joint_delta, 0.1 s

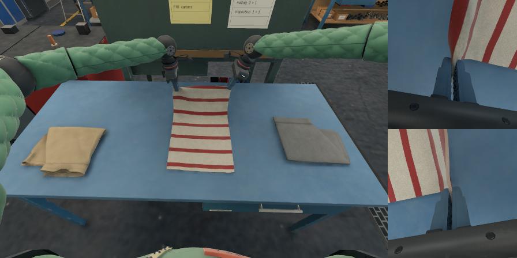R joints 96 41 -114 90 109 -54 -49, 863 -174 974, 2 34 -94, 100 -1 2, 3. L joints 81 33 -91 88 86 -76 -36, 867 85 961, 2 -14 -99, -100 1 -2, 5. Torso joints 767. Base. Head 0 50. Camera 145 -1 1521, 63 0 -77, 0 -100 0

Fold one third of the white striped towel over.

R495510487530438557535497 L489510492524443540521495 B500500500
